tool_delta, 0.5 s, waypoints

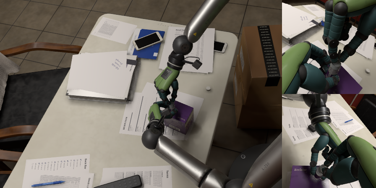R -33 1084 676, 9 96 -28, -82 -9 -56, 0, tips 16 38 123, 17 54 125, 6 46 63, -10 42 56, -22 42 51. L -32 1135 671, 63 63 46, 59 -1 -81, 13, tips 20 -30 124, 24 -58 125, 6 -58 124, -10 -43 56, -22 -42 51. Camera 1998, -11 83 55, 99 14 0

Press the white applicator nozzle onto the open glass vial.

R505502504500482498501t501509497i501490497m500499501r500500500l501499501 L493503507499500499487t499473489i497513495m499512495r500500500l501501500
